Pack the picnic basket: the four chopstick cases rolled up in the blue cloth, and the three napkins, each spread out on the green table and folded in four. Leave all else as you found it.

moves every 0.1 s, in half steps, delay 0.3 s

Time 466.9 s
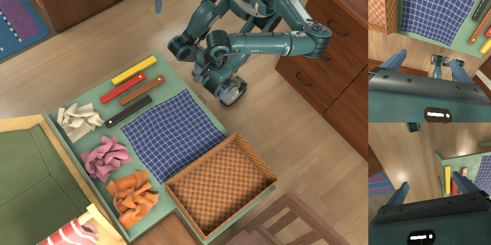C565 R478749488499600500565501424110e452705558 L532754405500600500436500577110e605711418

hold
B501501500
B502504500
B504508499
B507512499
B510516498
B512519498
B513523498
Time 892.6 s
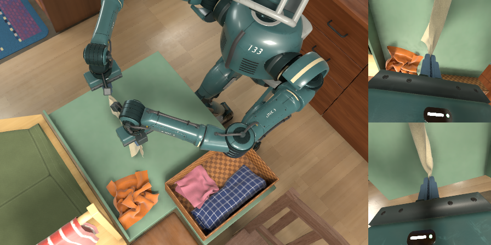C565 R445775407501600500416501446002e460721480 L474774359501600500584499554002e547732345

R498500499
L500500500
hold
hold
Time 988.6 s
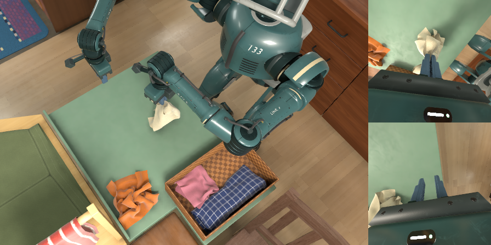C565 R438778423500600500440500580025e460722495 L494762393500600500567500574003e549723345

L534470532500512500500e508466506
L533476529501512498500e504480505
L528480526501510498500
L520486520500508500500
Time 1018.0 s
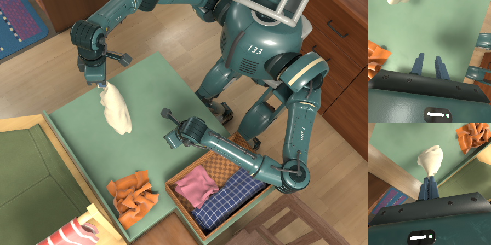C565 R451726386500600500510500401002e480700449 L503778369476592531579499562029e584740322

R518540513498476499500e472506542 L517500490479496485500
R526542519500480497500 L518500493480496483500
R529544521501486498500 L516500492482496484500
R529544521500490500500 L512500494484496488500
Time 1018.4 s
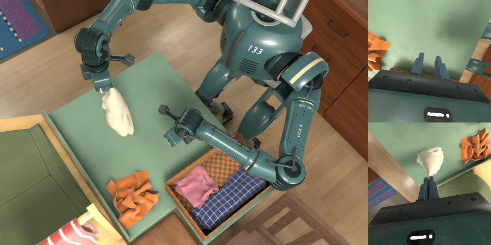C565 R452733386499600500533500405002e476703453 L506778367487598517577499564029e579735324

R531542522500492500500 L509500494489496492500
R532542524 L506500499494498495500
R531542522501498498500 L504500498
R531542525 L503500500498500499500
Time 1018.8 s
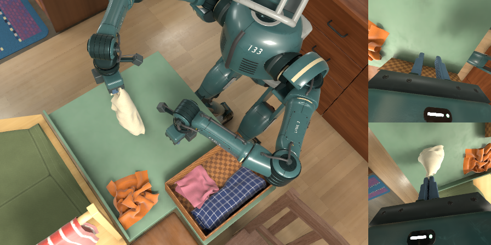C565 R458742391500600500543500410002e470705463 L509778365498600503575500566029e575730325

R531542525 L500500500
R530540527
R530540527
R532540528
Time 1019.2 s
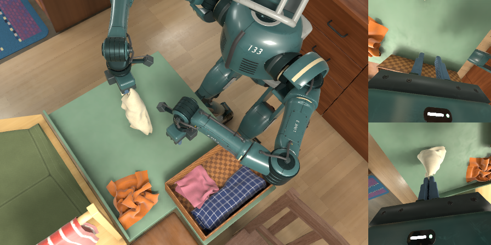C565 R464752396500600500545501411002e466708470 L510778365500600500574500567029e574730326

R530540530
R530540530e494506528
R530538530
R532538528
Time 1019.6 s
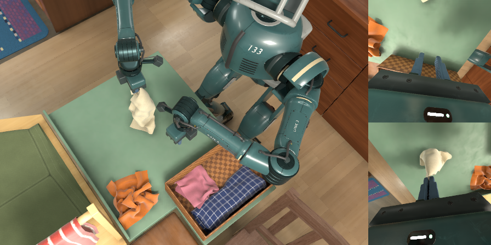C565 R471760402500600501545501411002e464711476 L510778365500600500574500567029e574730326

R532540528
R532540528
R530540527
R530540527
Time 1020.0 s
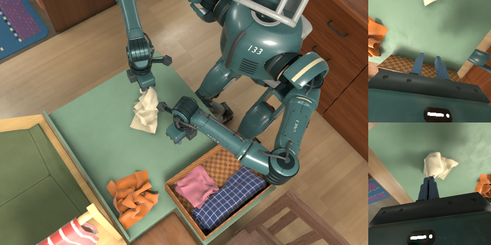C565 R477769408500600501545501411002e462713482 L510778365500600500574500567029e574730326

R532540528
R532540528
R532540528
R530542527e496508512
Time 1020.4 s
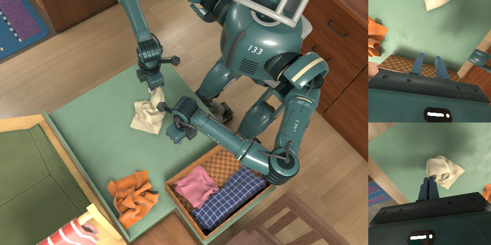C565 R484778415500600501545501411002e461716485 L510778365500600500574500567029e574730326

R529542528
R532540528
R529536524
R523530522
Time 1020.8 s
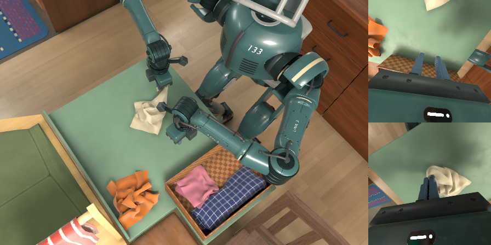C565 R491787421500600501545501411002e460719488 L510778365500600500574500567029e574730326

R517522515
R510512510
R505506504
hold
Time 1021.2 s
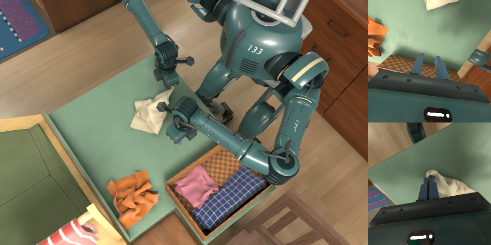C565 R496795426500600501545501411002e459722489 L510778365500600500574500567029e574730326

R500500500
hold
R500500500
R498508499498498499500
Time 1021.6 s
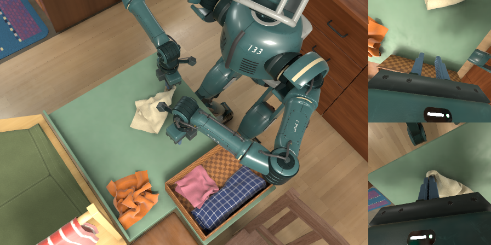C565 R498797428500600501545501411002e459723489 L510778365500600500574500567029e574730326

R498516499498498499512
R500514500
hold
hold
R500500500499500502510
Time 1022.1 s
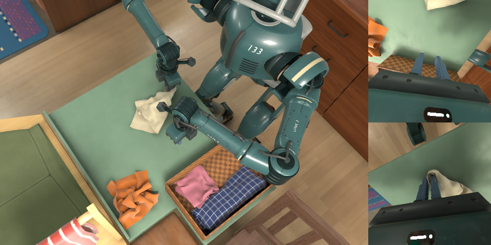C565 R498799427501600500546500411012e459724489 L510778365500600500574500567029e574730326

R500496500
R499488502
R502472504
R502458507
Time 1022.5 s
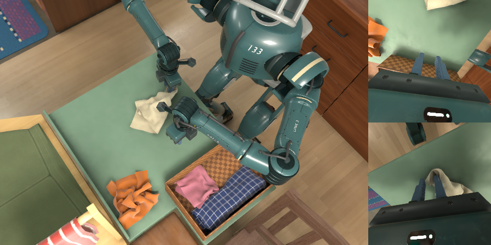C565 R498799427500600500546500411024e459725489 L510778365500600500574500567029e574730326

R499444512501504498500
R495440514501508498500
R496460509e507474520
R498488503e504486505
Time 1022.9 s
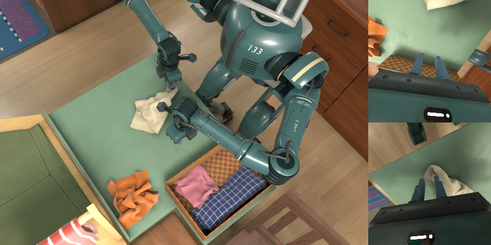C565 R498792429500600500546500411024e459722491 L510778365500600500574500567029e574730326

Re501498498
hold
hold
R495498504500504500500 L498500503500498500500
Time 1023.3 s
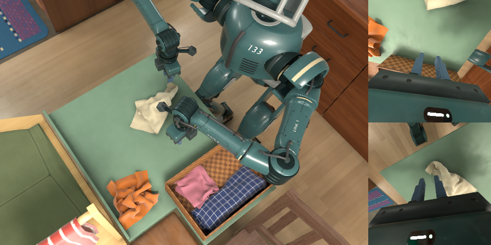C565 R497785430500600500543500410024e461717495 L510778365500600500574500567029e574730326

R486496509500508500500 L494500505500494500500
R471494519500516500500 L489500512500486500500
R458492526500522500500 L484500518500480500497
R449490529500528500500 L479500522500476500500
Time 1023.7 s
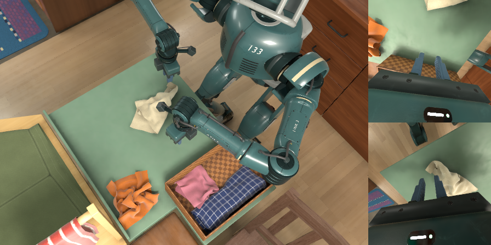C565 R496785431500600500541500409024e461718495 L510778365500600500573500568029e574730326

R445488531502530501500 L476500522500474500500
R445488531502532501500 L476500522500472500500
R444490529502534501500 L477500525500470500500
R447492525500532500500 L477500525500470500500
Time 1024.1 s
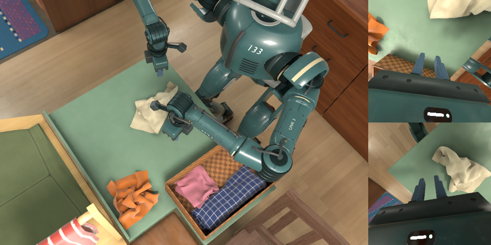C565 R487783436501600500524500403024e462719505 L506778369500600500562500579026e569729328

R449492522500532500500 L475500524500470500500
R453496517500532503500e509500522 L477500525500470500500
R456498512500532503500e507498515 L477500525500470500500
R461498509500532500500e505500511 L475502527500468500500
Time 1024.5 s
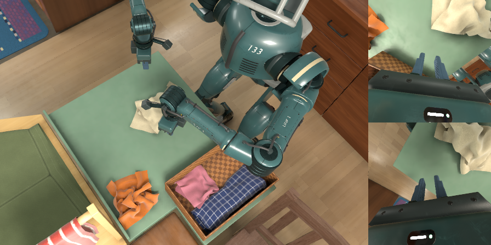C565 R475781442501600500500500400024e464722515 L501778374500600500543500590026e563729332

R462500507500532500500 L474504525500468500500
R464502506500530500500 L475506524500468500500
R466502505500528500500 L477506525500468500500
R469500502502528501500 L477508525499468502500
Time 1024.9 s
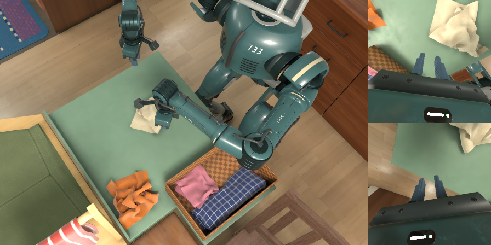C565 R466780444500600500476500403024e466722519 L495778380500600500520500598026e557728336

R470500500502528501500 L477510525499468502500e474496525
R468500499500528500500 L477510525500468500500e477494525
R468500499500530500500 L475510527500468500500
R467500498500530500500 L475512527500468500500
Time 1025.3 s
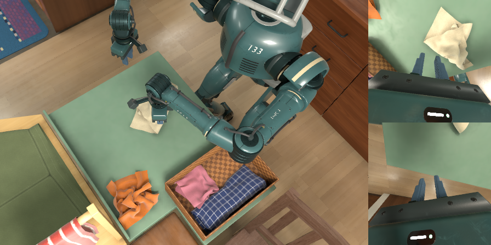C565 R459780445500600500455500411024e466723520 L490780385500600500496500600026e551729341

R465500497499530502503 L477516525500468500500
R465500497499532502500 L477516525500470500500
R466500495500534500500 L478514523500474500500
R466500495500532500500 L479514522500478500500
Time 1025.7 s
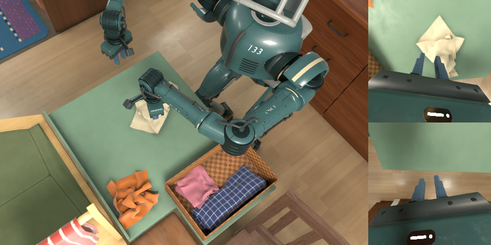C565 R451781445500600500436500423025e465723518 L485782391500600500472500596026e546728347

R466500495500530500500e497490488 L481516519502480501500
R466500495500532500500 L484518518502482501500
R468500494502532501500 L484518518499484502500
R466500492502532501500 L484520518499486502500
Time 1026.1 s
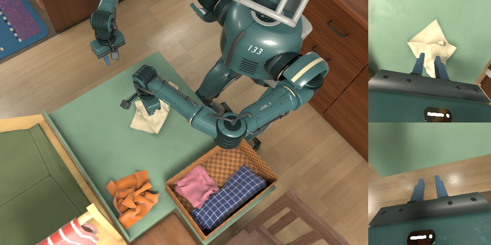C565 R444781444500600500420500441027e464723516 L480786396501600500454500589026e541730352

R466500492499532502500 L487522515500488500500
R470500490499530502500 L489520512500490500500
R474500491500526500500 L492518511500494500500
R482500494500518500500 L494512508500496500500
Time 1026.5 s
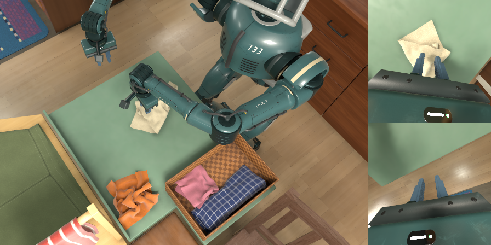C565 R437780442500600501408500462027e463721512 L476790399500600500444500583026e538732356

R490500497500510500500 L496508505
hold
R498500499
hold
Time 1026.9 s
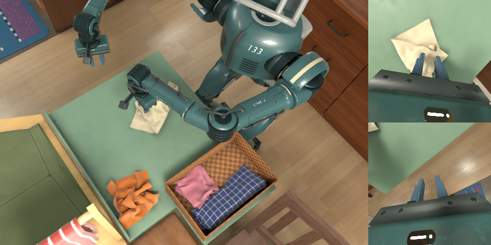C565 R432781440500600500402500478027e462721509 L475793401500600500440500580026e537735359

hold
L500502500
L500510500
L500518500
L502524501
L502524501
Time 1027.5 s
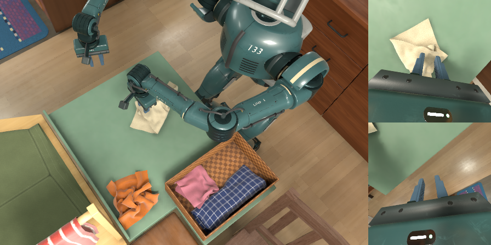C565 R431780440500600500402500479027e462721508 L475794402500600500440500580026e536735359

L502524501
L500524500500500500497
L500524500500500500509
L502522501
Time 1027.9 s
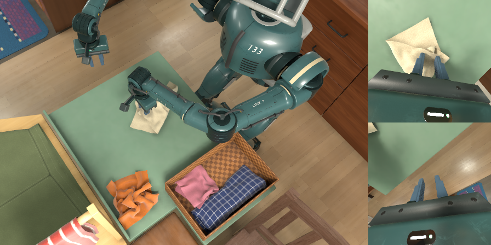C565 R432780440500600500402500479027e462721508 L475798402500600500440500580026e536738360

L502516501
L502512501
L502510501
L502506501
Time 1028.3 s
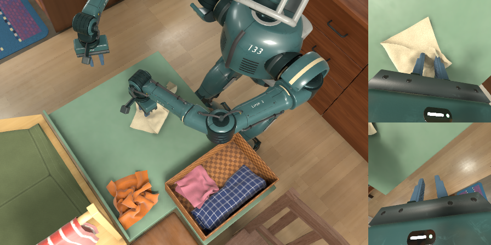C565 R432780440500600500402500479027e462721508 L475802402500600500440500580025e536740360

hold
hold
L502504501
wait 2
L502504501500500500496
hold
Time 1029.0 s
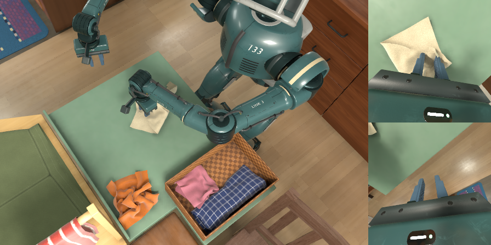C565 R432780440500600500402500479027e462721509 L475802402500600500440500580025e536740360

hold
L501506498
L501506498501500498496
hold
hold
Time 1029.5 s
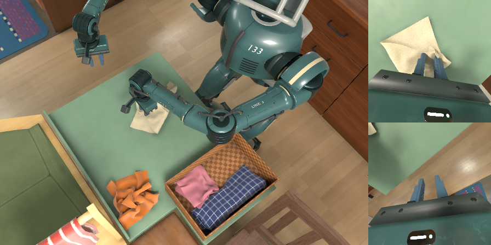C565 R432780440500600500402500479027e462721509 L475802402499600500440500580021e536740359

hold
L501504498498500499495
hold
L501506498
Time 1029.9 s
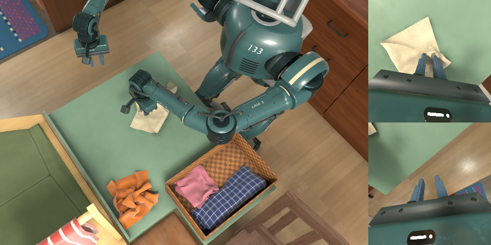C565 R432780440500600500402500479027e462721509 L475802402499600500440499580017e537740359

hold
L501504498500500500497
L501506498500500500497
L501506498501500498497
hold
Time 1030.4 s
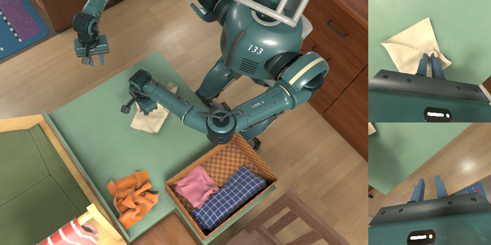C565 R432780440500600500402500479027e462721509 L475802402500600500440500580013e536740359

L500504500
hold
L500506500
hold
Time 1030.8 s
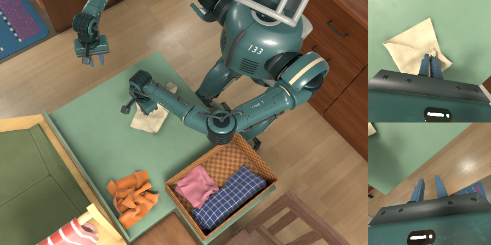C565 R432780440500600500402500479027e462721508 L475802401500600500440500580006e537740359

hold
hold
L500504500
hold
hold
hold
L500506500
hold
hold
hold
hold
L501504498
hold
hold
L500506500
hold
hold
hold
hold
L500504500
hold
hold
L500506500
hold
hold
hold
L500504500
hold
L500506500
hold
hold
L500504500
hold
L500506500
hold
hold
hold
L500504500
hold
hold
L500506500
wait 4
L500504500
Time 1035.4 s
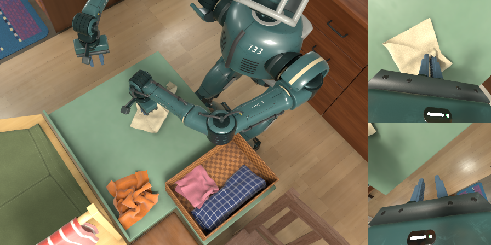C565 R432780440500600500402500479027e462721509 L475802401500600500440500580006e537740359

hold
hold
L500506500
L501506498
hold
hold
L501504498
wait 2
L501502498
L502496497
L505488494
L505480494
L506472492
L506468492
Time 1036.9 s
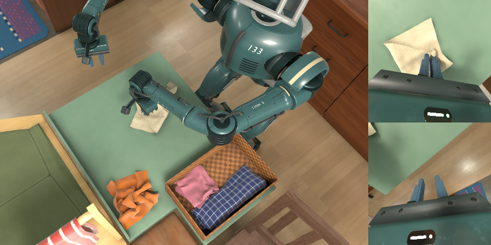C565 R431781440500600500402500479027e462721509 L476801401500600500440500580006e537740359

L506472492
L505476494
L504482495
L502490497497498500500
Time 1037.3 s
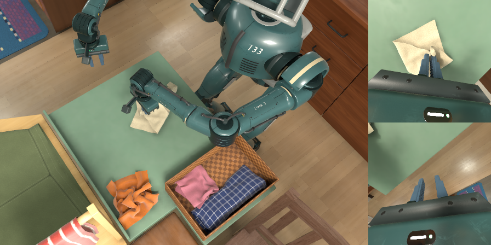C565 R432780440500600500402500479027e462721509 L477795399500600500440500580006e538737356

L501496498
L500498500500500500500
L500500500
hold
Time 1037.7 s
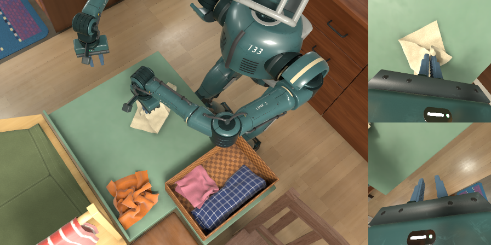C565 R432780440500600500402500479027e462721509 L478792398500600499439500579006e539735355

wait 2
R501500496500504500500 L501498498
R502502491500508500500 L502496497
R501504486500514500500 L506492495
R501504478499522502500 L509490492
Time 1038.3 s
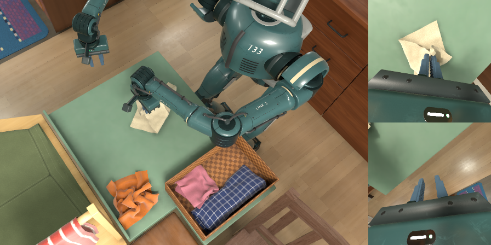C565 R432780440500600500402500479027e462721509 L478792398500600500440500580006e539735355

R502504474499528502500 L512486491
R501504471500530500500 L512484491
R501506468500530500500 L513484489
R501506468500532500500 L513486489
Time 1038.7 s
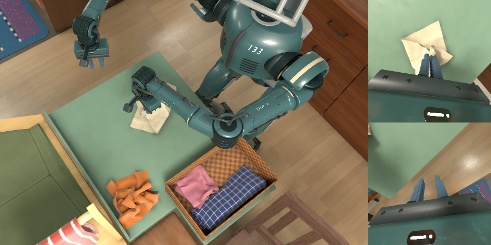C565 R432781437500600500401500490027e461721506 L479791397500600500440500580006e540734354

R502506470500532500500e497494470 L513484489
R501506468500532500500e498492469 L511484488
R501506468500530500500e498494469 L513484489
R502506470500532500500 L513484489
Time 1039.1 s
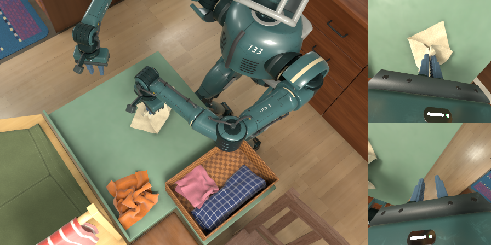C565 R432782431500600500401500513027e460721500 L482787395500600500440500580006e542733351

R502506470499532502500 L513484489
R501506468499530502500 L513484489
R501506468500530500500 L513484489e510486490
R502504470500530500500 L512486491e509488492
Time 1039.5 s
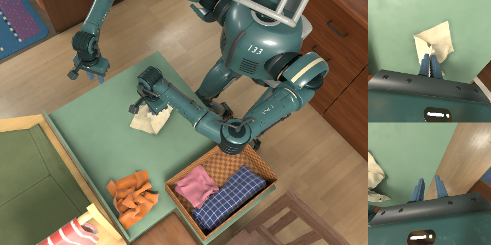C565 R433784424500600500407500536027e460720493 L484784393500600500440500580006e545731348

R502504474500528500500 L510486490e509490492
R499506477500524500500 L510488490
R500504483500518500500 L506492495
R501502488500510500500 L504496498
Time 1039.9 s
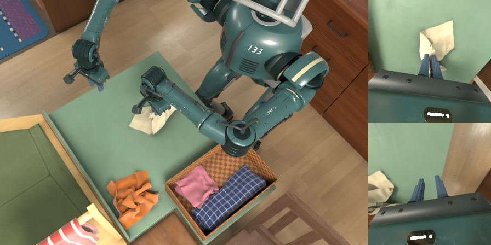C565 R433785417500600500418500557027e460720486 L487780391500600500440500580006e547729346

hold
hold
L500500500
hold
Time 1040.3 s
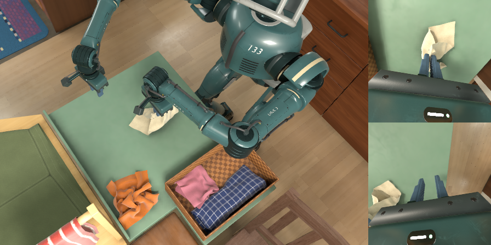C565 R433785413500600500426500568027e460720482 L489778389500600500440500580006e548728344

hold
hold
hold
hold
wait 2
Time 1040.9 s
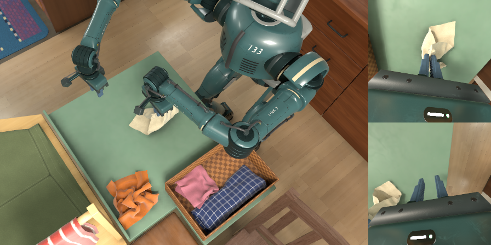C565 R433785413500600500426500568027e460720482 L489778389500600500440500580006e548728344

hold
hold
hold
hold
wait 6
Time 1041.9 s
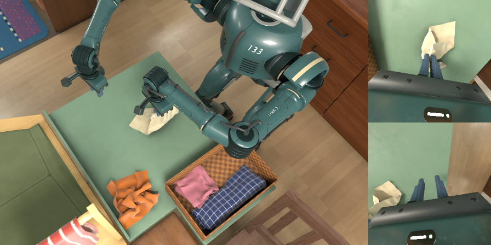C565 R433785413500600500426500568027e460720482 L489778389500600500440500580006e548728344

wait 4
R501500498500504500497 L500500500502500501500
R505500496498510499493 L501500498503500502500
R510500493498516499500 L501500498506500505500
R514500491498522499494 L503500500508500506500
R518500489498526499500 L504500498510500507500
R522500487497530498496 L504502498511500508500
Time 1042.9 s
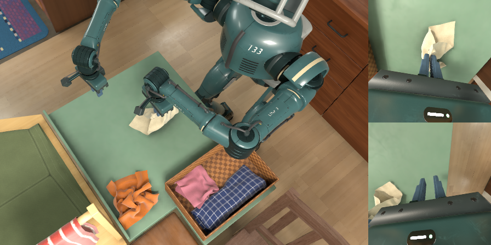C565 R434786413500600500429500570020e460720482 L489778389499600501440499580006e549728343

R522500487497532498500 L504502498514500508500
R522500487497534498500 L504502498514500508500
R523500485498532496500 L504500498511500508500
R525500486500532497490 L504502498511500508500
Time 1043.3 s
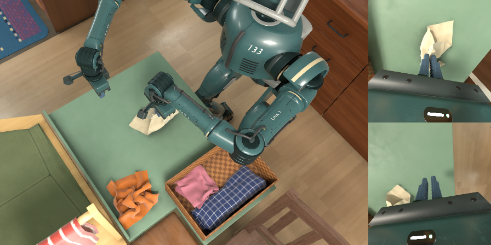C565 R437785410501600498443502582010e460719482 L490778389494599508440490579006e553730340

R525500486500532497500 L503502500511500508500
R525500486498532496500 L504502498511500508500
R525500486498532496500e505486494 L504502498511500508500
R525500486500532497500e504488491 L504502498511500508500
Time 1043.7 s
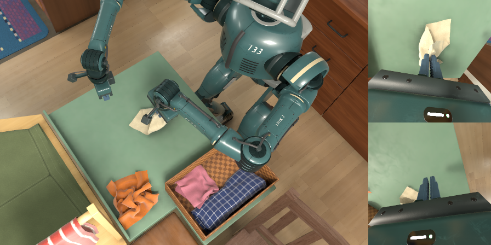C565 R443785407502600496466504594001e460718481 L490779388487598517441479578006e558733335

R525500486500532497500e503492492 L504500498511500508500
R526502485500532497500 L503502500511500508500
R528506486500534497500 L501502498510500507500
R528510486500532497500 L504502498510500507500
